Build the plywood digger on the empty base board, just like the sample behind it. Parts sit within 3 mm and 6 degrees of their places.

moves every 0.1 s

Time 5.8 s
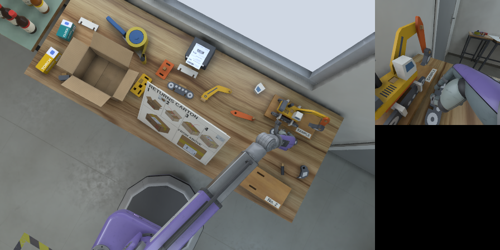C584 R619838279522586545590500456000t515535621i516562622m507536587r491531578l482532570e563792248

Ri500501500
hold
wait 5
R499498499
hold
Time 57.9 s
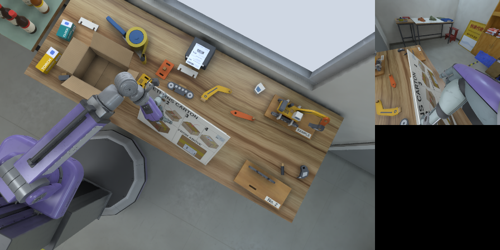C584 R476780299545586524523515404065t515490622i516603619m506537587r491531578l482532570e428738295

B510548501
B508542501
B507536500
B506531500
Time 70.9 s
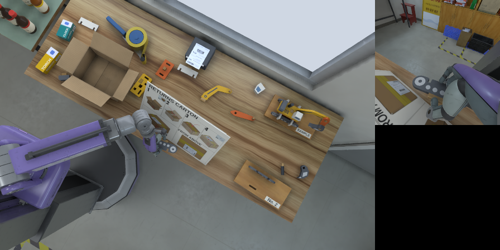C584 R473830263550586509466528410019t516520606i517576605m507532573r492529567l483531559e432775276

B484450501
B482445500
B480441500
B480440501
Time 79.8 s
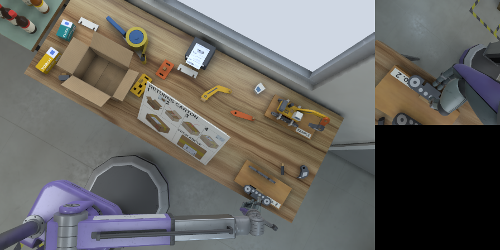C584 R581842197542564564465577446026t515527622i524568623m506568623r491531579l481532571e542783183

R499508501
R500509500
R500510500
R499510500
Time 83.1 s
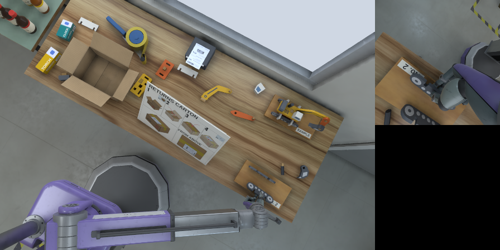C584 R585842204542564564465576446005t516539621i523560622m506559623r492529567l483531559e546783188

R500490500i500498499m500497499
R499486500500499500500m500496499
R499484500500498500500
R500486500500493498500
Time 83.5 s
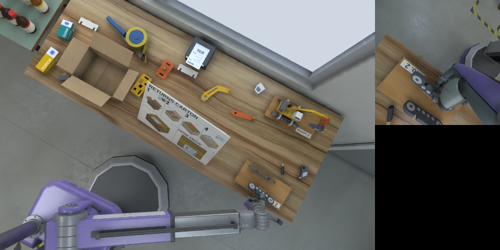C584 R585837204541565564465576446005t516540620i524560622m507559623r492529567l483531559e546779188

R500491500500486496500
R500494500500480494500
R500496500500476492500
R500496501499474491500
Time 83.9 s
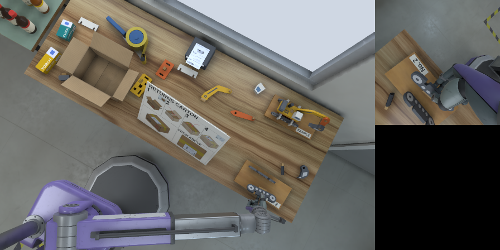C584 R585834204528562573487578439005t516540620i524560622m507559623r492529567l483531559e547778185

R500497501499473491500
R500497502499473491500
R499497502498473490500
R499497503498473489500
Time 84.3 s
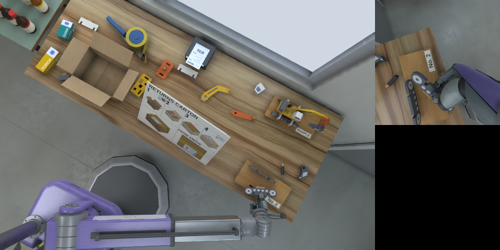C584 R585834205506561579521576439005t516540620i524560622m507559623r492529567l483531559e547778183

R499497503498473489500
R499498503498474490500
R499498503497474489500
R499498504497474489500
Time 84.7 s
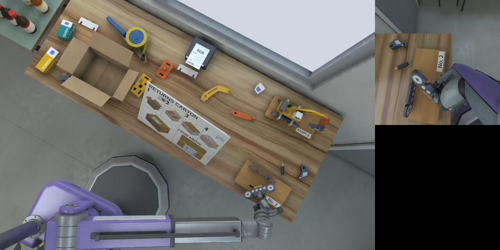C584 R584833206485565575554569451005t516540620i524560622m507559623r492529567l483531559e548778181

R499498504497474489500
R499498504497474488500
R498498504497474488500
R498498505496474488500
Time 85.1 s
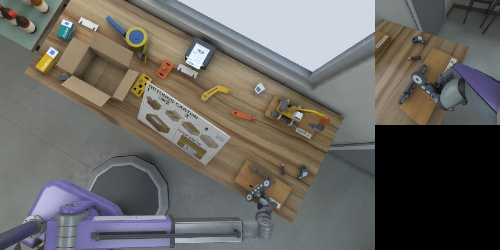C584 R583833207470571563579556474005t516540620i524560622m507559623r492529567l483531559e549779181

R498498505496475488500
R498498505496475487500
R497499504496475487500
R497499504496475487500
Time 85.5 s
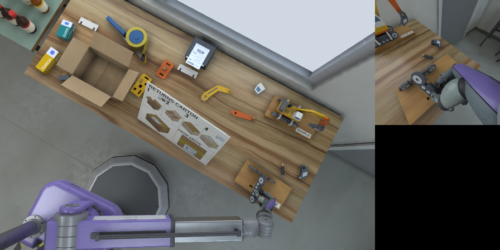C584 R582833209464581546592539503005t516540620i524560622m507559623r492529567l483531559e549779182

R497499505496475487500
R496499505495475486500
R496500505495475486500
R496500505495475486500
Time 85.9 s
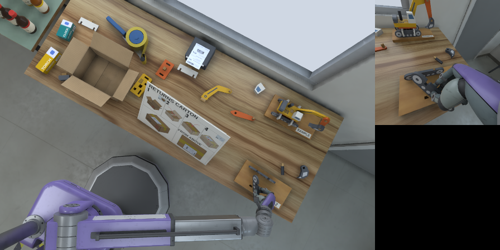C584 R581834210467590528591523534005t516540620i524560622m507559623r492529567l483531559e548779183

R496500505495476486500
R496501504495476486500
R496501504494476485500
R496502504494476485500
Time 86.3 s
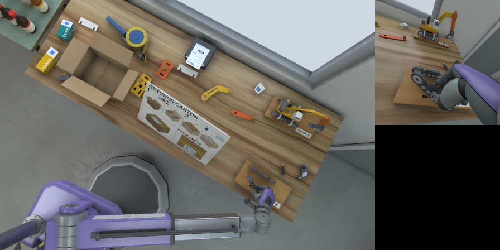C584 R580834211480597511577509563005t516540620i524560622m507559623r492529567l483531559e546779185

R495502503494477486500
R496503502495480488500
R497503501496484490500
R498502501498490493500
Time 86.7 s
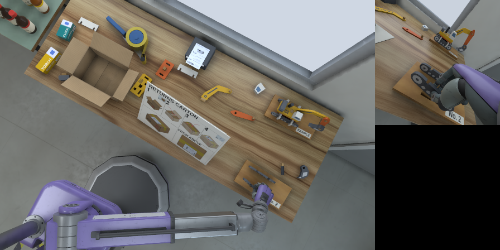C584 R580836211496600500557502582005t516540620i524560622m507559623r492529567l483531559e544780186

R499500501499495497500
R499500500499498499500
hold
R499499500
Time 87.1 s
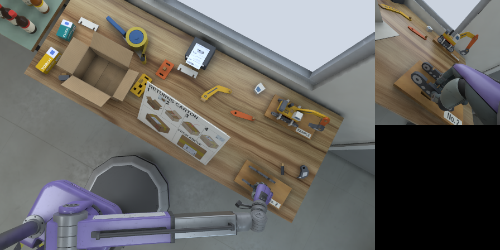C584 R580836211499600499553502585005t516540620i524560622m507559623r492529567l483531559e544781186

hold
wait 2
R499500500500499499500
R499503500500497497500
R499505500500496495500
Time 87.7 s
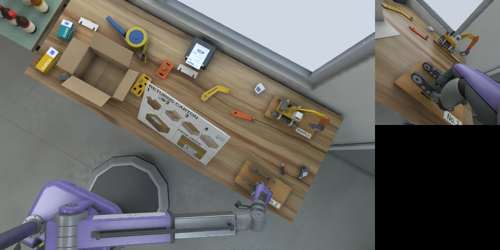C584 R580837212502600499551500586005t516540620i524560622m507559623r492529567l483531559e543782186

R499505501500496495500
R499504501500497496500
R499502500
R499502500
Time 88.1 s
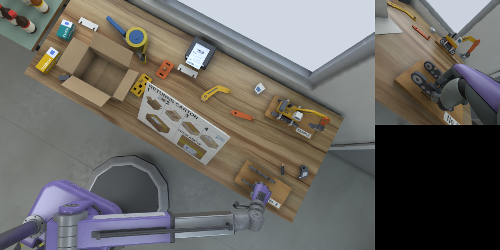C584 R580839212507600499548498588005t516540620i524560622m507559623r492529567l483531559e542784186

R499503500
R499504500
R499504500
R500504500
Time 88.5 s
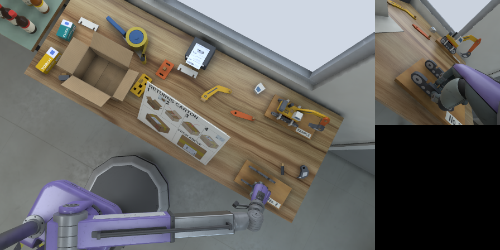C584 R579841212507600499548498588005t516540620i524560622m507559623r492529567l483531559e542785186

R500503500
hold
R499500500
Ri499497500m499496498
hold
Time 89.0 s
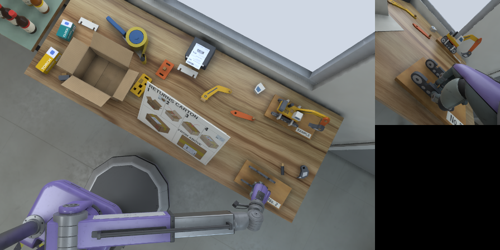C584 R580842212507600499548498588005t516540620i524560622m506559623r492529567l483531559e542786186

R499499500500499500500
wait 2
Rt501504499m500497499l500500501
Rt500502500i500499500m500499500r500500499
Rt500499500i500501500m500501500r500500501l501500500
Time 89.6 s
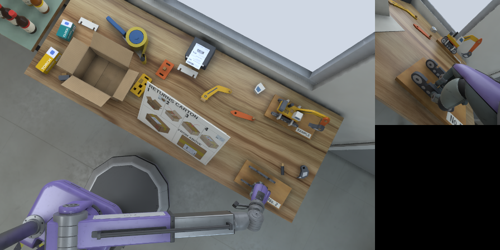C584 R579842212507600499547498588005t516539621i523560622m506558623r492529567l483531559e542786186

Rr500500501l501500500
Ri500501500r500500499
Rt500499500i500501500m500501500r500500499
Rt500497500i500503501m500503500
hold
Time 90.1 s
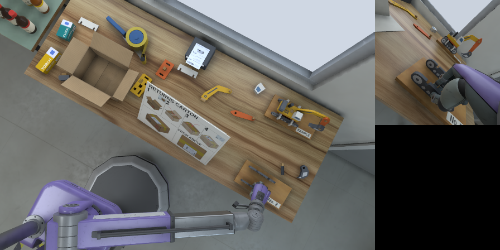C584 R580842212507600499547498588009t516537621i523562623m506560623r492529568l483531559e542786186

Rt500497500m500503500r500500503l500500502
Rt499497501r499501507l499501505
Rt499497501l499500504
Rr499502506l499501508
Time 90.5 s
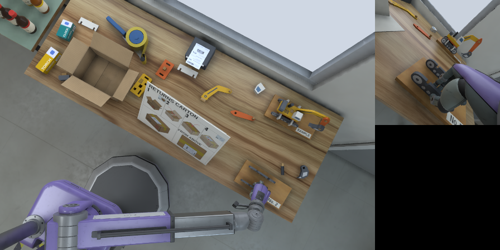C584 R580842212507600499547498588015t516533621i523564623m506563623r492530573l482531563e542786186

Rr500501504l500501506
Rl500502506
Rt500499500l500501502
Rl500501502
R499496501
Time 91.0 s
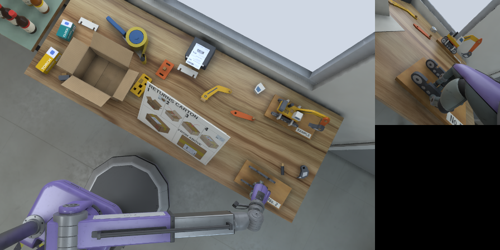C584 R580842212507600499547498588017t515532622i523564623m506563623r492531578l482532569e542786186

R499491501
R498484501l500500501
R497479500500500499500
R496474501501500496500
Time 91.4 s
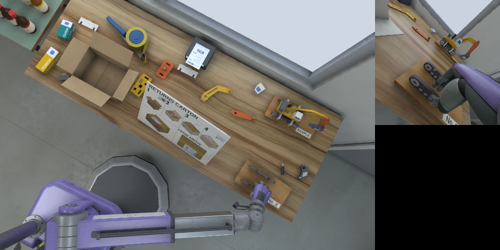C584 R579836212507600499547498588017t515531622i523564623m506563623r492531578l482532570e541782186

R494471502503500490500
R491471503505500486500
R489472503506500484500
R488473504505500483500
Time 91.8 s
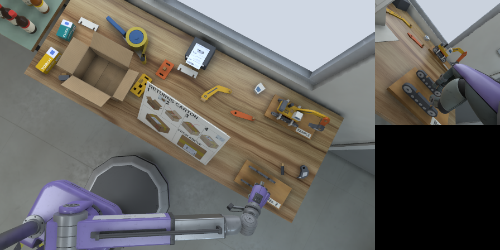C584 R577825213524597505545484588017t515531622i523564623m506563623r492531578l482532570e530775185

R487474506504500482500
R485472508504501482500
R482469510504501483500
R479465512503502485500
